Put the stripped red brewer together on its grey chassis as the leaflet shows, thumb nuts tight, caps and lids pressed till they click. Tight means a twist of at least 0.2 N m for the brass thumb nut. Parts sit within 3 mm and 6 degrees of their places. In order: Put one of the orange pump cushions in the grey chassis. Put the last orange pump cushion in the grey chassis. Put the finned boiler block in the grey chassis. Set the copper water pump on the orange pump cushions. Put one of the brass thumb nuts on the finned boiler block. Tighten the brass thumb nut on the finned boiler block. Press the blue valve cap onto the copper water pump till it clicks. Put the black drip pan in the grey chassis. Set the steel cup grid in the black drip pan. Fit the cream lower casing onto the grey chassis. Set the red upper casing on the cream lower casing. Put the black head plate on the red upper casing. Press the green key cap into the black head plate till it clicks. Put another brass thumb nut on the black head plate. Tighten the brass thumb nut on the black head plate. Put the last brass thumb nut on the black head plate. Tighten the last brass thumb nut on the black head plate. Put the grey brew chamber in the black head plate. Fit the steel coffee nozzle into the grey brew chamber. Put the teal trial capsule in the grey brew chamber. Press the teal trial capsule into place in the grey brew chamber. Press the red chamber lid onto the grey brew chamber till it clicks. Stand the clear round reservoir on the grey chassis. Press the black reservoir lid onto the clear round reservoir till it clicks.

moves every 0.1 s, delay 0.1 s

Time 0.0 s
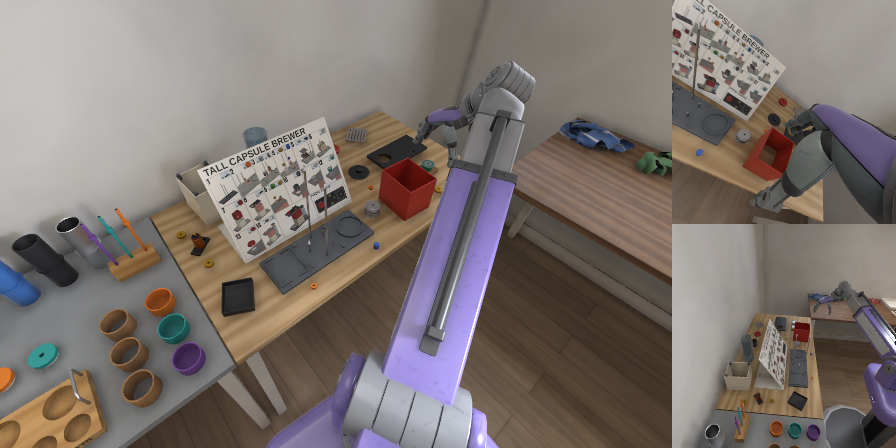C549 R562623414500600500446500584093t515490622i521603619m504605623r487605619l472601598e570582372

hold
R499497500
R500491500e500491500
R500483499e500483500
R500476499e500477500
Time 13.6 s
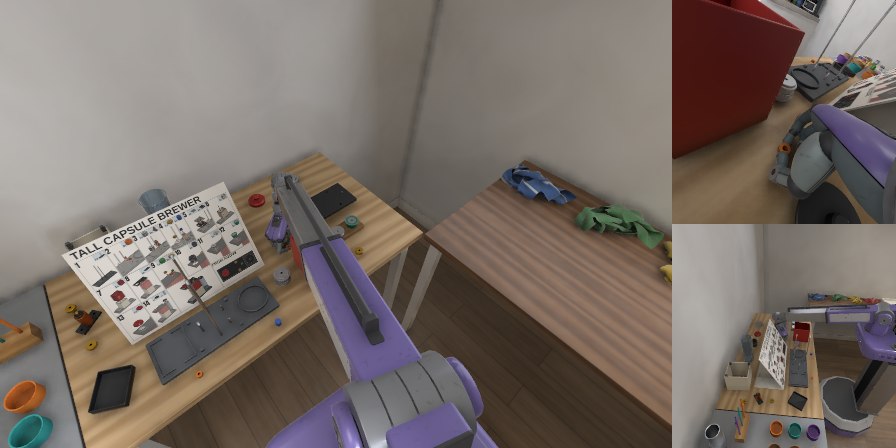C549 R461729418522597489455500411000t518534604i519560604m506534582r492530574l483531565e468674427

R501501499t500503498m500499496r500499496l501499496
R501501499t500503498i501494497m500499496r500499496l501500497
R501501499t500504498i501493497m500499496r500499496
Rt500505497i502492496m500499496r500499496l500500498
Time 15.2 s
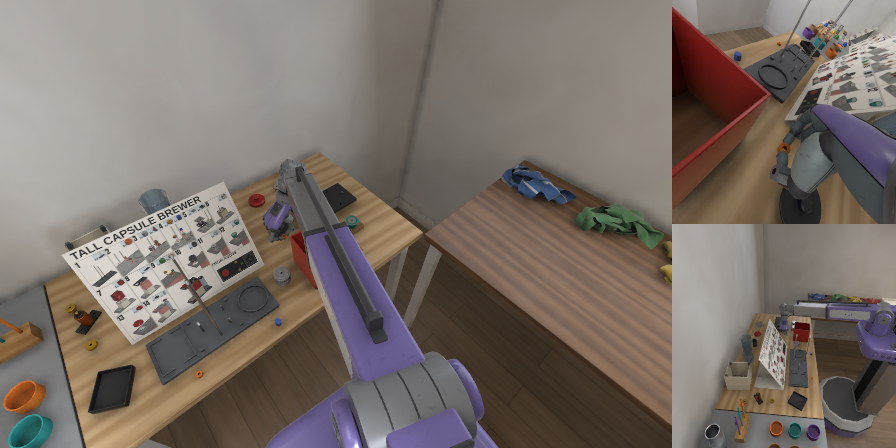C549 R460711418513599502423511437000t518534604i518560605m507533570r492529564l483531557e480652413

R498480501507517505500i501493496
R498478502505518505500t500506497i502492496
R499476503503518505500t500507496i502491495
R499475504502518506500t500506496i501492496m500500499
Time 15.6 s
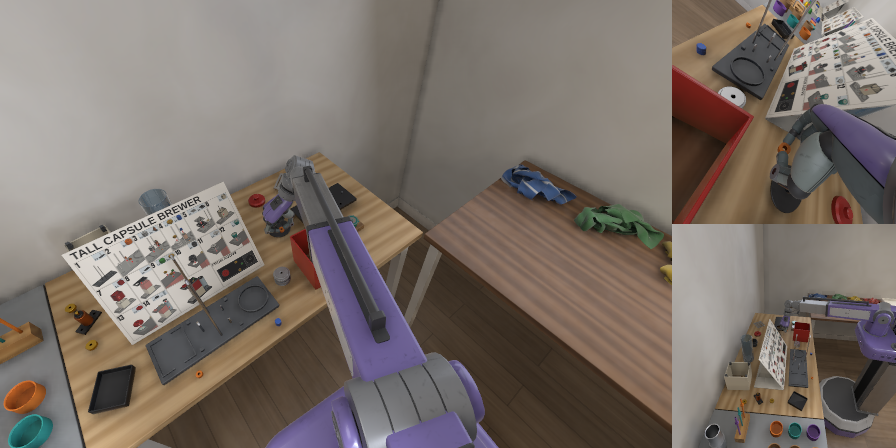C549 R458702419508599508409510460000t518534604i519560605m507533570r492529564l483531557e486644405

R499474505501518506500i501492495
R500473507500518506500t501508495i502491495
R500471509498518506500t501507496
R501469511497518506500t500508495
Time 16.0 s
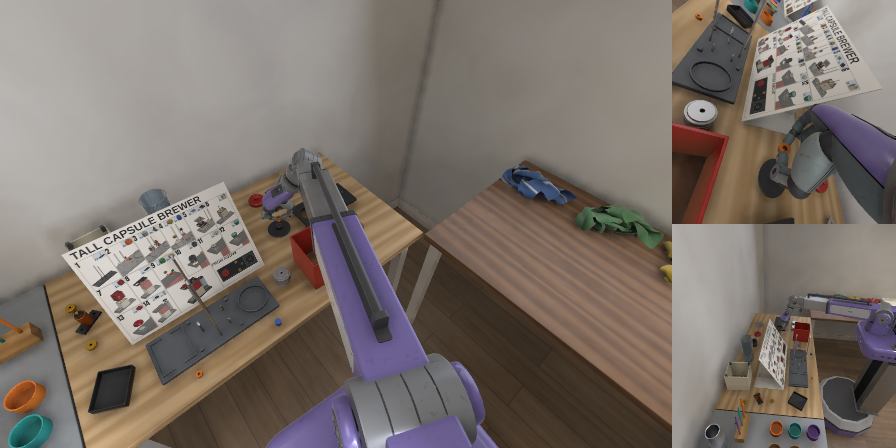C549 R458691422501600507401502486000t518535604i519560604m507533570r492529564l483531557e491636402

R502468512496518506500i501490494
R503466513494517505500
R504464516493517505500
R506462518491517504500t501509495
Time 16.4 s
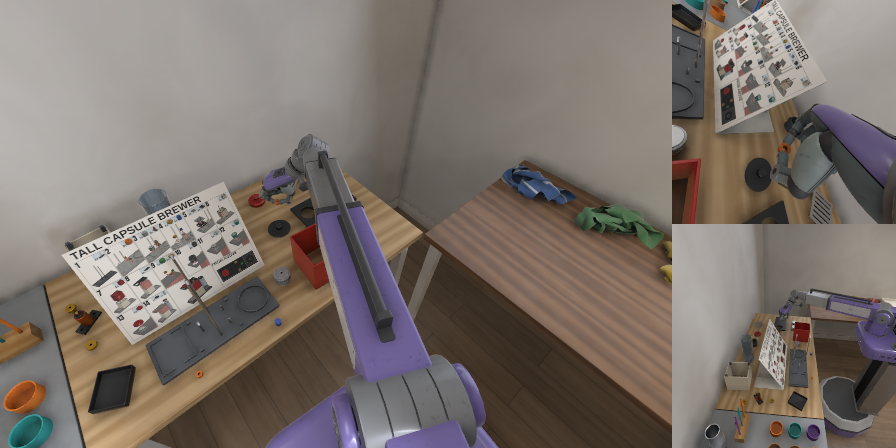C549 R458679426495600501401495509000t518535604i519560604m507533570r492529564l483531557e494629403

R508462519490515503500
R510462521488514501500t501508495i502491495
R512462522487513500500t500507495i501492496
R513464520488512499500t500506496i501493497
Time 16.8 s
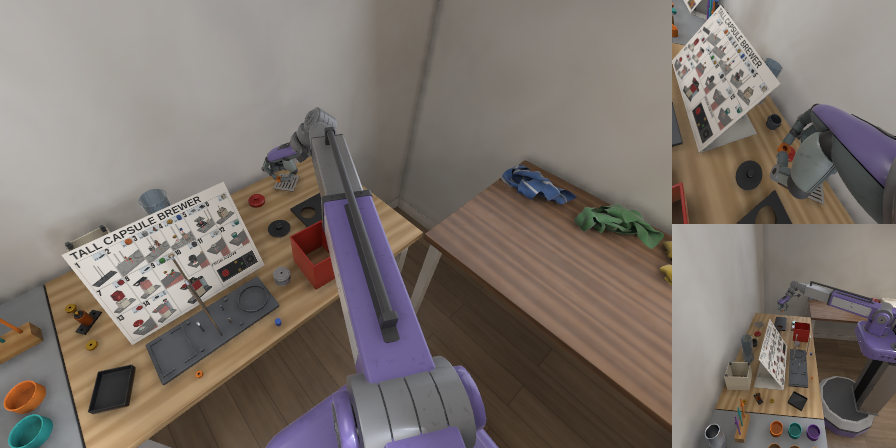C549 R461663434490599488406495533000t518535604i519560604m507533570r492529564l483531557e498616410

R513469516493513499500t500505496i501494497
R510478510497511500500t500503497i501495497
R505489504499506500500
R501497501m500500501
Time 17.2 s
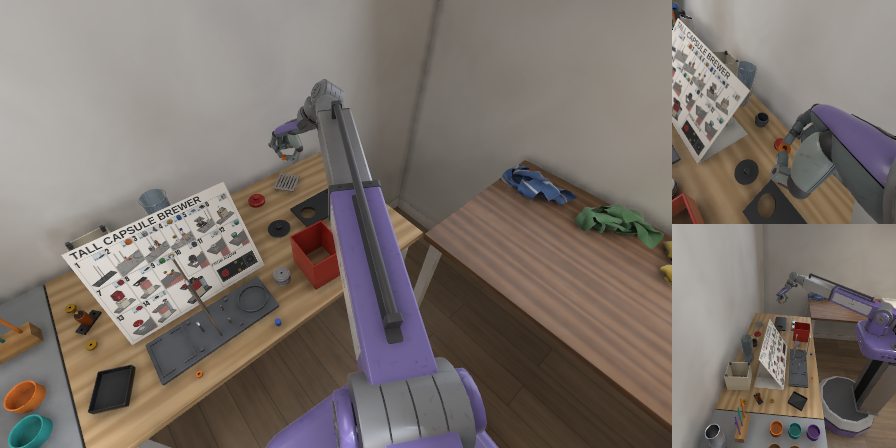C549 R466649441487597478414500550000t518535604i518561605m507533570r492529564l483531557e502605417

hold
hold
B499501500
B496507500
